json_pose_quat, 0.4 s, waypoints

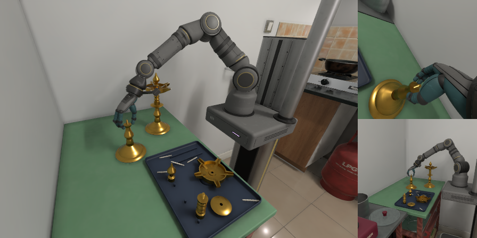R 568 -80 143, -1 -2 -100, 94 33 -1, 31, tips 13 18 104, 18 61 105, 4 61 105. Base. Camera 664 483 467, -44 -76 -48, -88 48 4
{"arm": {"position": [0.568, -0.080, 0.143], "rotation": [0.002, 0.578, 0.816, -0.008], "gripper": 0.031, "thumb": [0.013, 0.018, 0.104], "index": [0.018, 0.061, 0.105], "middle": [0.004, 0.061, 0.105]}, "base": [0.000, 0.000, 0.000]}

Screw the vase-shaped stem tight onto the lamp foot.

{"arm": {"position": [0.568, -0.082, 0.144], "rotation": [0.002, 0.335, 0.942, -0.003], "gripper": 0.030, "middle": [0.004, 0.062, 0.105]}}
